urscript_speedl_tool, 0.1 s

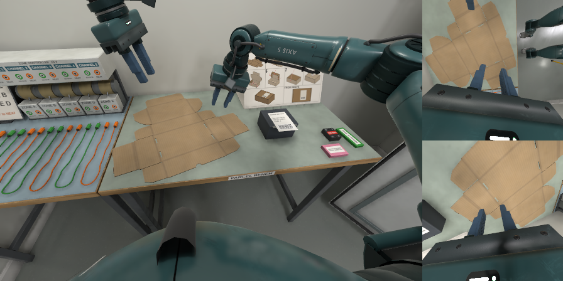R 31 311 490, -26 95 17, -97 -25 -5, 33. L -168 177 414, 23 97 3, -20 8 -98, 32. Base. Head -9 46. Camera 1333, 0 72 70, 100 0 0

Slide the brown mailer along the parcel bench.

speedl(in_tool([0.004, 0.051, 0.094, 0.00, 0.00, 0.00]), a=5) # right
rq_move(254) # right
speedl(in_tool([-0.050, -0.024, 0.092, 0.25, 0.17, -1.33]), a=5) # left
rq_move(255) # left
set_base([0.000, 0.000, 0.00])
set_head([0.00, 0.00])
